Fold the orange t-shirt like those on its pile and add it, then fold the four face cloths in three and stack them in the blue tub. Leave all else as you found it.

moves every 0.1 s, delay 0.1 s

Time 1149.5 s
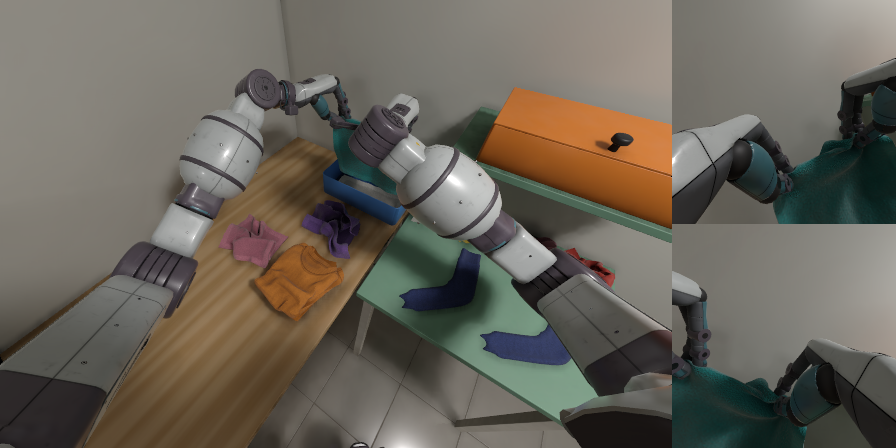C551 R539597409517583553553447566000t523548653i532567655m503561654e605616307 L505599429555581520445553435000t521454653i530435655m505437655e417610308 E493551

hold
hold
hold
hold
hold
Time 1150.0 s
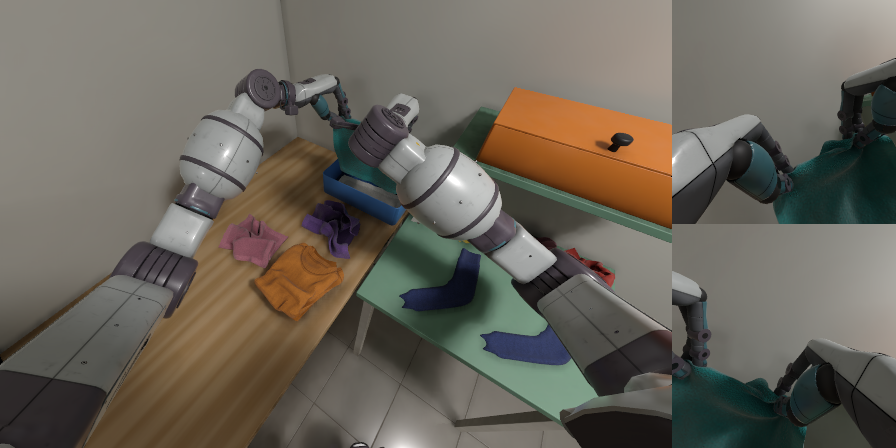C551 R539597409517583553553447566000t523548653i532567655m503561654e605616307 L505599429555581520445553435000t521454653i530435655m505437655e417610308 E493551

hold
hold
hold
R500501500
R499504501 L498503500
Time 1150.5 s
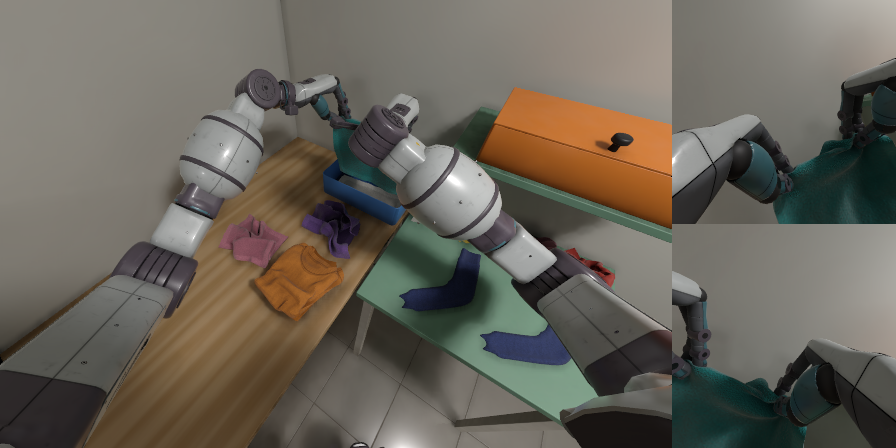C551 R539597409517583553553447566000t523548653i532567655m503561654e605616307 L505599429555581520445553435000t521454653i530435655m505437655e417610308 E493551

R498508501 L497507500
R497513501e501502497 L495512499
R497517500 L495515498501500499500
R497520499 L495517497
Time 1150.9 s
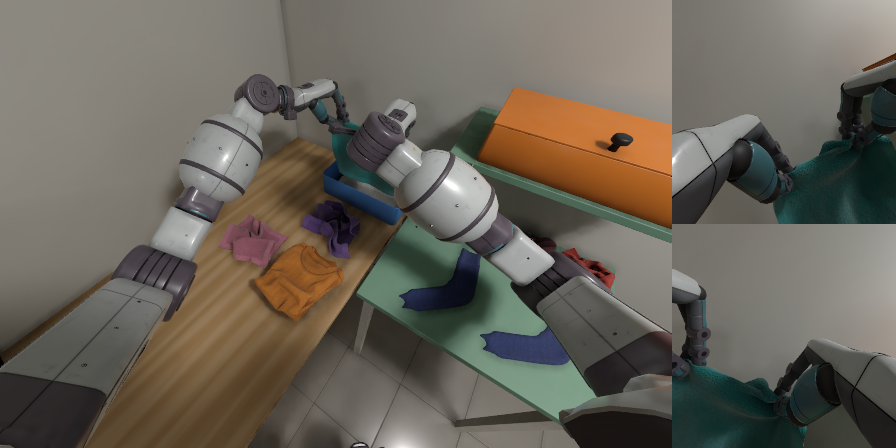C551 R538602409518583553553447566000t523548653i532567655m503561654e605617306 L503603429555581520446554435000t521454653i530435656m505437655e416613306 E493551

R497522498501500500500 L496519496
R497520497 L496517496
R497518496 L496516496
R497514495e501503496 L497512496
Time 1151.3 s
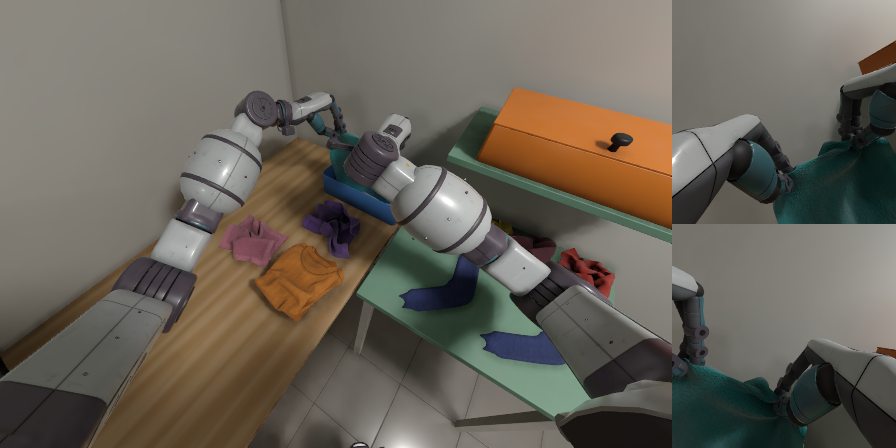C551 R537611408517582554553446565000t523548653i532567655m503561654e605621302 L501610427556580521446554436000t521454653i530435656m505437655e415617302 E493551

R497510496 L498509497
L499505498
R500502499 L499502500
hold
